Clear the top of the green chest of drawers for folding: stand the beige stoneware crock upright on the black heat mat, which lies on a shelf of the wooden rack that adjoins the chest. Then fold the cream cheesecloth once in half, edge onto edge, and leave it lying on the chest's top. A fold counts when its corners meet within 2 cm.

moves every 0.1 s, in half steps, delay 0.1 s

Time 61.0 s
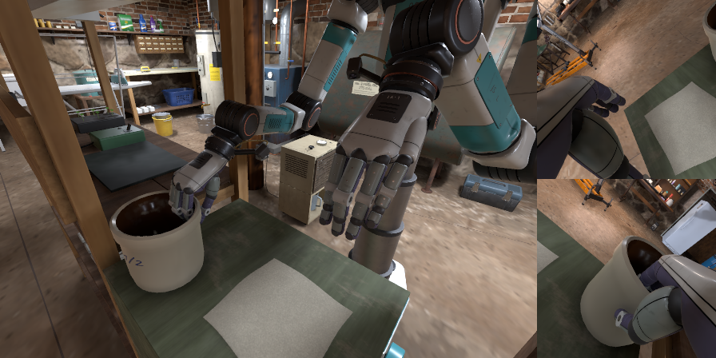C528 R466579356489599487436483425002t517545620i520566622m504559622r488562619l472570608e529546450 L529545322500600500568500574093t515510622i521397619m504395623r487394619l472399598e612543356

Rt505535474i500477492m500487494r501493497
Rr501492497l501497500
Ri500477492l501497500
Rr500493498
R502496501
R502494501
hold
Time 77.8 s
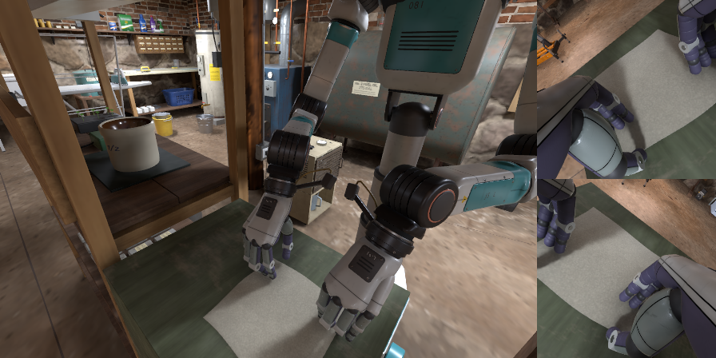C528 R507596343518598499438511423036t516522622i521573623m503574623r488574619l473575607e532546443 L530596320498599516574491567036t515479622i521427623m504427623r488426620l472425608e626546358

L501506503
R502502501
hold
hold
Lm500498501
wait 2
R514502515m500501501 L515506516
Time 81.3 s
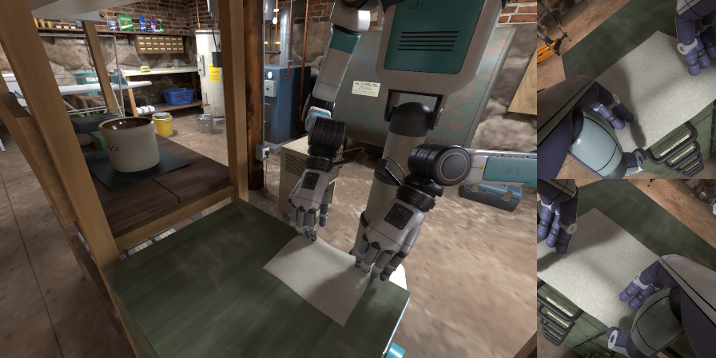C528 R531596369518598499439511422036t516522622i521573623m504572623r488574619l472575607e546551471 L554596347497599516573492567036t515479622i521427623m504428623r488426620l472425608e656546362

Le494464428
Rm500502501 Lm500498501e491464431
Le487462436
Rm500502500 Le485462441
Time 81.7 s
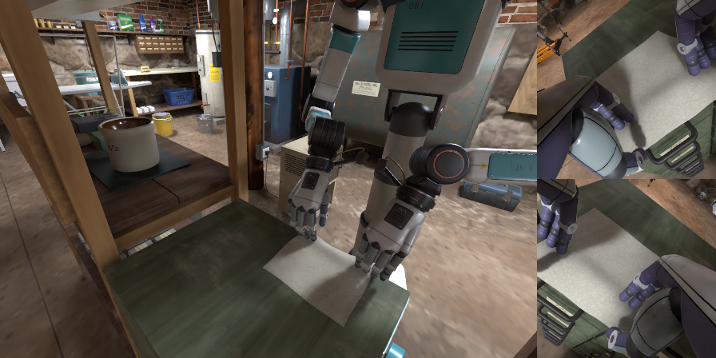C528 R531596369518598499439511422036t516522622i521573623m504573623r488574619l472575607e546551471 L554596347497599516573492567036t515479622i521427623m504428623r488426620l472425608e656538347

R500502500e471492504 Le487472459
Re439484506
Rm501502501e424476505
Re425474501 Lm500497501
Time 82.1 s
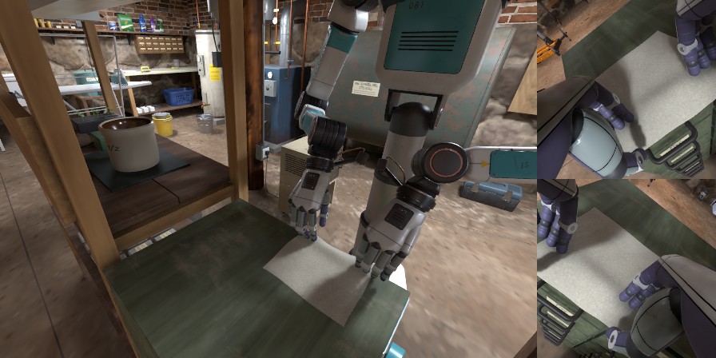C528 R531596369518598499439511422036t516522622i521573623m504573623r488574619l472575607e540549472 L554596347497599516573492567036t515479622i521427623m504428623r488426620l472425608e654533338

Re429472498
Re431468492
Re434466489
R500494500497500503500t499497500i500504500m500506500r500504500l500504500e455476495 L504500501499500502500t500503500i500497500m499494501r500497500l500497499
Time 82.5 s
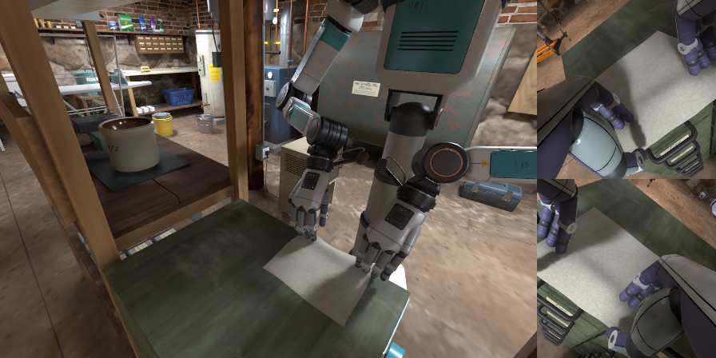C528 R531596369518598499439511422036t516522622i521573623m505573623r488574619l473575607e524543471 L554596347497599516573492567036t515479622i521427623m504427623r488426620l472425608e654533338

R503482499491500507500t499496500m499508500e483490507 L504486501494500506500i500496500m499492501r500496500l500496499
R506478500483502513500m499505500 L505482504485500514500m499492501
R510486508477502522500m499500500l500501500 L508488507477500522500m500499500
R512498513474500527500m500498500 L512498513474500527500m501502499
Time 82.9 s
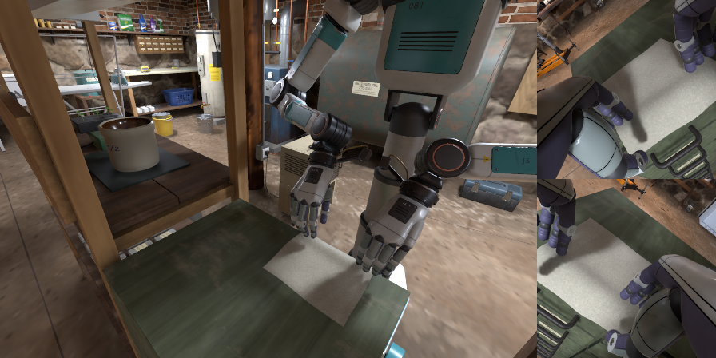C528 R531593369510599490438499422045t515518622i521577623m504580623r488577619l472579607e519540472 L554594347489599508574502568044t515481622i521423623m503419624r488423620l472421607e657533339

R514504514471500528500 L512504513471500528500m501503499
R513506511469500527500 L512508513471500528500e534514542
R511508510469500527500 L510510512471500528500m500501500
R509512510471500528500e546508531 L509512512472500526500
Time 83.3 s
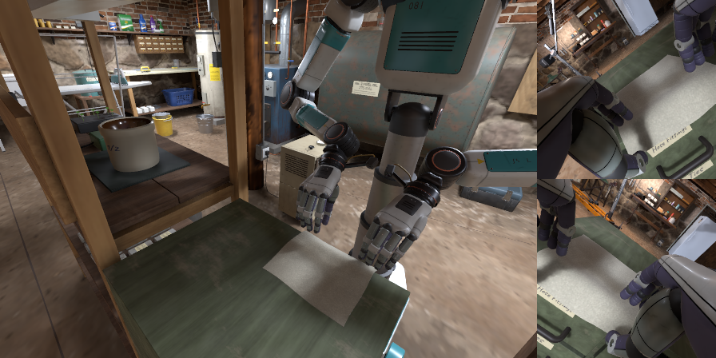C528 R533593371490595469441469425044t515518622i521577623m504578623r488577619l472579607e528542482 L556594349470594487570531564044t515481622i521423623m504422623r488423620l472421607e665536348

R507512509472500526500 L509512512472500526500
R507512509472500526500 L507512509471500528500
R507514509471500528500 L508514507471502528500
R508516507471500528500e525510496 L508514507471502528500
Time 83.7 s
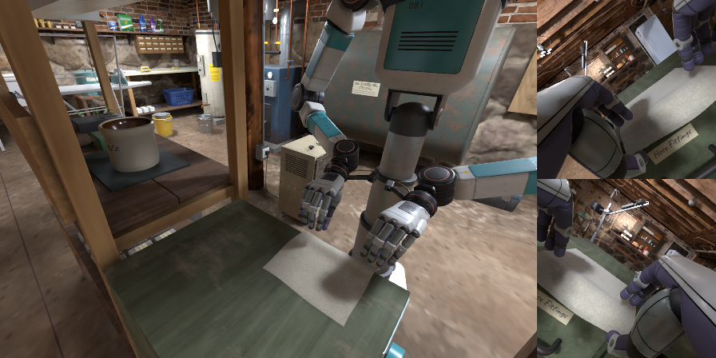C528 R534596372473582450449444435044t515518622i521577623m504578623r488577619l472579607e538544488 L557597351452582468561557554043t515481622i521423623m504423623r488423620l472421607e669540358

R509516505471500528500e512510483 L506516506471500528500
R505518504471500528500e508512473 L504518508471500528500
R505518504471500528500e507514462 L502518505471500528500
R502518501471500528500 L501518503471500528500
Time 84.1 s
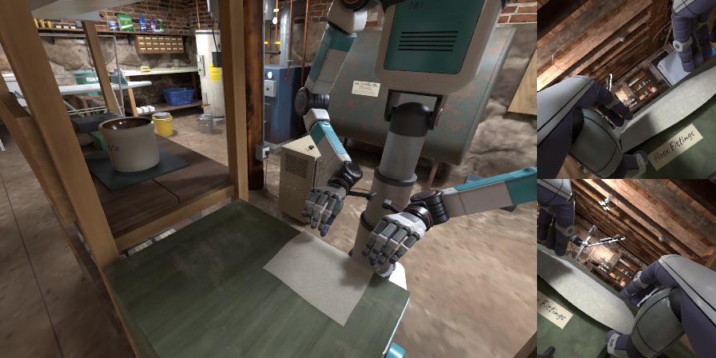C528 R535599373458562434463422449044t515518622i521577623m504578623r488577619l472579607e542546485 L558600351437561452548579539043t515481622i521423623m504423623r488423620l472421607e666543364

R499518497472500526500 L496518499472502526500e440520508
R496518494472500526500e508518431 L495518496474502527500e429520509
R492516493472500526500 L493516491474500527500
R489512490474500527500 L491514490472500524500
